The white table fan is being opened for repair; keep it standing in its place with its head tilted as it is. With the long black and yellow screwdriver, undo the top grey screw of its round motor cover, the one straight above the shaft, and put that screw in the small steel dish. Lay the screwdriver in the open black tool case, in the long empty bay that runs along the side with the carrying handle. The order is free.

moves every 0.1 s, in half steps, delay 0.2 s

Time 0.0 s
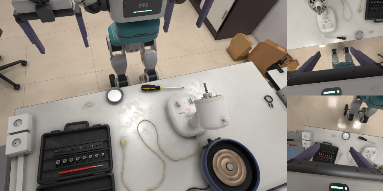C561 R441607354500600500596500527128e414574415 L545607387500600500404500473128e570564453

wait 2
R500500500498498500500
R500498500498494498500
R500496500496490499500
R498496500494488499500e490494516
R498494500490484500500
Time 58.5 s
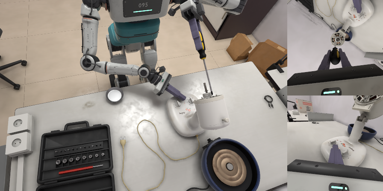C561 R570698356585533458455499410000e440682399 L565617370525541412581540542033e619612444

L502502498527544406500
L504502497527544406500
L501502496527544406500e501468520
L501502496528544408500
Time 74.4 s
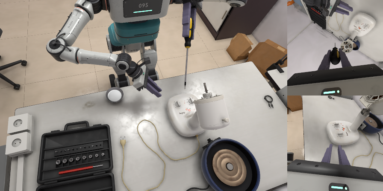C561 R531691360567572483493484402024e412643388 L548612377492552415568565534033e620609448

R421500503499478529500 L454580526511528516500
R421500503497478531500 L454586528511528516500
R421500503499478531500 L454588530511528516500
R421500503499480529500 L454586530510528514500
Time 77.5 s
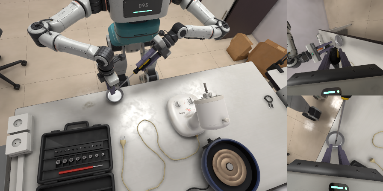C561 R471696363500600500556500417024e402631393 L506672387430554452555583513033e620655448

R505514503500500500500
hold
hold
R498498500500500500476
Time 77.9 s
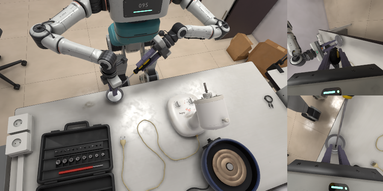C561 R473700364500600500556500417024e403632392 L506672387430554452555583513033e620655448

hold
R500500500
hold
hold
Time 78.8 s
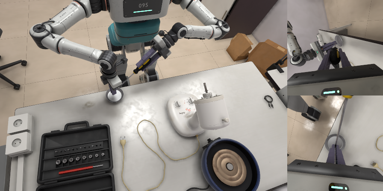C561 R473700364500600500556500417005e403632392 L506672387430554453555583513033e620655448

R493520495 L523480517
R491534495 L523478517
R500534500 L516488510
R502528502
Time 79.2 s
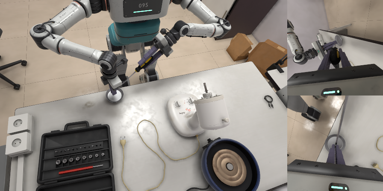C561 R472703364500600500556500417004e403633392 L511669390431554452555583513033e623652452

R500518500500500500516
R500510500
hold
hold
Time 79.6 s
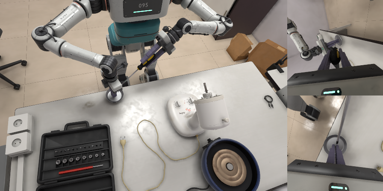C561 R472708364500600500556500417004e403635392 L511668390430554452555583513033e624652453

hold
hold
hold
hold
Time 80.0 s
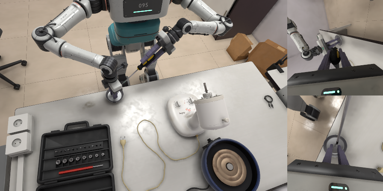C561 R473708364500600500556500417020e403635392 L511668390430554452555583513033e624652453

R500480500500500500506
R500460500502500498500 L498500500
R502450502508500487500 L489500494
R502448502515500477500 L475502482
R502454502518500475500 L459502470
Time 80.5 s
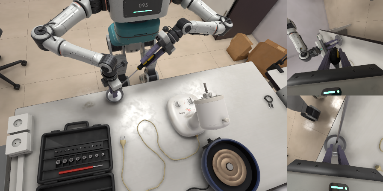C561 R473702364502600501556500417020e401633393 L511668390430554452555583513033e623652451

R505460503520500474500 L448502466
R505462503520500472500 L443502463e452504445
R502462502518500473500 L443502461
R502464502518500473500 L445502462
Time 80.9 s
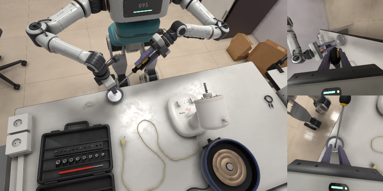C561 R474691365524596517556500417026e396633397 L499669382430554453555582513033e614654440

R505466503518500475500 L448504464
R502470502515500479500 L457502471
R502478500510500484500 L468500479
R502488502 L484500488
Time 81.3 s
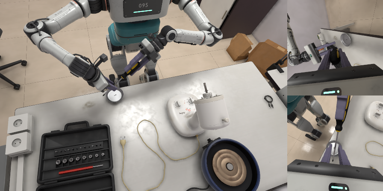C561 R474683365542586529556500417026e394634399 L488670374430554453555582513033e602655431

hold
hold
R500502500500500500474
hold
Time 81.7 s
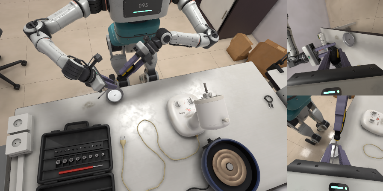C561 R474681365545584530556500417026e393634399 L486670373430554452555583513033e600656429

hold
hold
hold
L500500500500502500500
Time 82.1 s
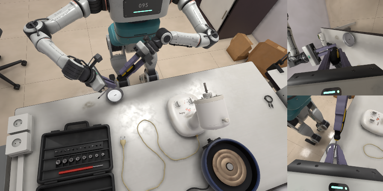C561 R474682365545584530556500417005e393634399 L486670373431554452555583513033e600656429

L500500500500502500531
hold
hold
hold
hold
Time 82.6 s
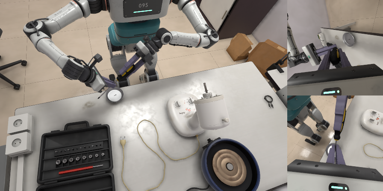C561 R474682365545584530556500417005e393634399 L486670373430554452555583513033e600656429

R500498500
L502498502
R495500497 L514490510
R491502493 L528478520e529484514
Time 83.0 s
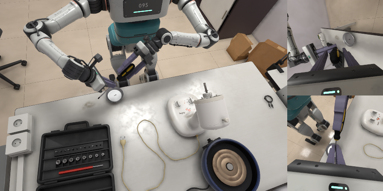C561 R474682365544584530556500417005e393634399 L486670373430554453555583513064e601656429

R486504490 L543466529e542474522
R479506485500502500500 L555456538e547468529
R471510472497504505500 L550442534
R462512455493508507500 L539434528
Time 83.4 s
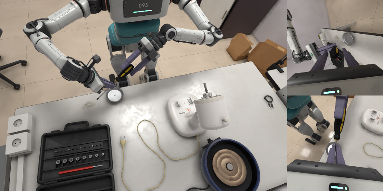C561 R472682363545584530556500417005e393635400 L493664378430554453555583513064e609651434

R453514435487514510500e498488500 L525442518
R442518418482520515500 L514456510
R439518411481522517500 L505476503
R439518413481520517500
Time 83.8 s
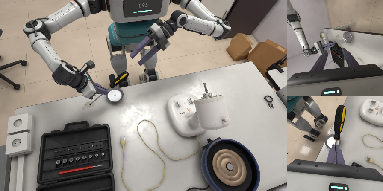C561 R461686349540590518547496412005e393633400 L501650384430554453555583513064e614644437

R439516413481520517500
R437516411479522518500
R437516411479522518500
R437516411481522517500
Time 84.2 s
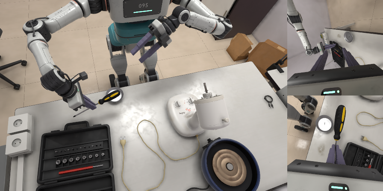C561 R449690332530595501535490407005e395632398 L501649384430554453555583513064e614643436

R437516413481520517500
R440514417481520517500
R452510431484516515500
R466508451487512510500
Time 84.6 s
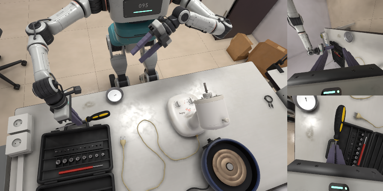C561 R434693313516597484522480404005e400632394 L501649384430554453555583513064e614643436

R482504475491506506500
R495502493
R500500500500500500500
L502500500
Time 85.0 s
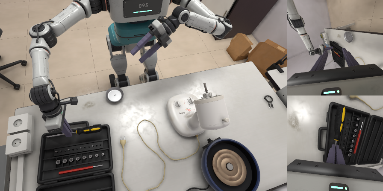C561 R428695304508596475516474405005e402632393 L501649384430554453555583513064e614643436

R502500500
R504510497
R504522497
R501536496
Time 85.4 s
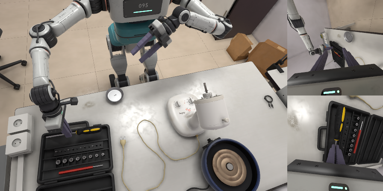C561 R428696303508597475516474405005e402633392 L502649384430554453555583513064e614643437

R501544494
R501538496
R502526498
R500518500
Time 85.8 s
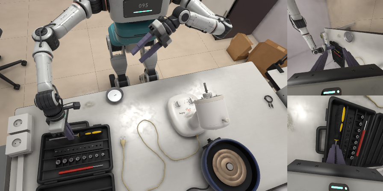C561 R428704302508597475516474405005e404636392 L502649383430554453555583513064e614643437

R500512500500500500510
hold
hold
hold
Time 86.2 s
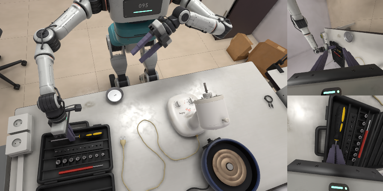C561 R428707302507597475517474405014e404637392 L502649384430554453555583513064e614643437

hold
hold
hold
R500492502
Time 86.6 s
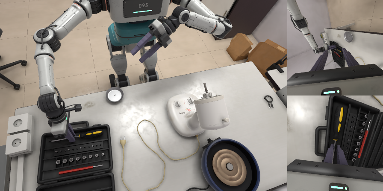C561 R428707302508597475516474405015e404637392 L502649384430554453555583513064e614643437

R499482504
R497470507
R497458509
R496442511e485470509
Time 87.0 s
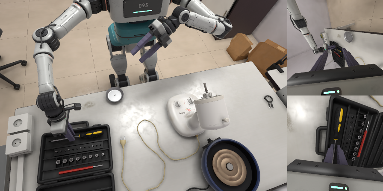C561 R428702303508597475516474405015e403636392 L502649384430554453555583513064e614643437

R498428511500500500540
R498420511500500500540
R495418509500500500540
R495416509500500500540
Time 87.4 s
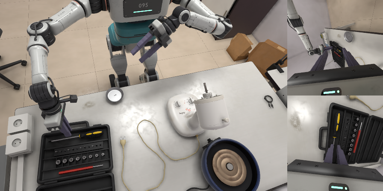C561 R427686306508596475516474405015e400629394 L502649384430554453555583513064e614643437

R499418506502500500540
R501434504502500500524
R501456504
R498478502
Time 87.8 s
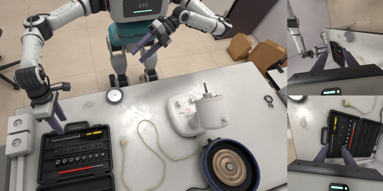C561 R427670307508597475516474405060e401623394 L502649384430554453555583513064e614643437

hold
hold
hold
R500500500
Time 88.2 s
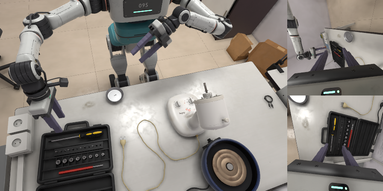C561 R427668307508597475516474405060e401622394 L502649384430554453555583513064e614643437

hold
hold
hold
hold
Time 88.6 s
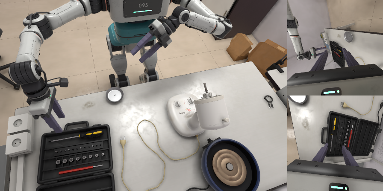C561 R427668307508597476516475405060e401622394 L502649384430554453555583513064e614643437

hold
hold
hold
hold
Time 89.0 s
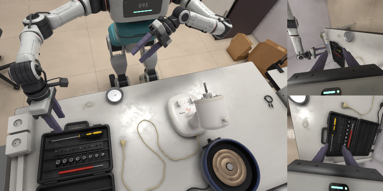C561 R427668307508597475516474405060e401622394 L502649384430554453555583513064e614643437

done
